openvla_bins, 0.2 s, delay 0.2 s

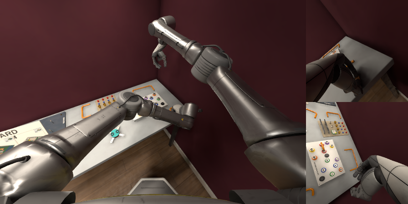R 64 -254 715, 41 69 59, -78 -7 63, 29, tips 15 28 134, 26 73 135, 7 74 135, -11 44 71. L 188 106 791, 0 68 74, 33 69 -64, 0, tips 18 -41 122, 19 -62 123, 7 -47 73, -11 -44 65. Base. Camera 1456, 0 -68 -74

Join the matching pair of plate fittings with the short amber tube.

128 128 128 128 128 128 72 128 128 128 128 128 128 128 128 128 128 128 128 128 119 118 130 126 129 0 128 128 128 128 128 128 128 127 126 128 128 127 128 128 128
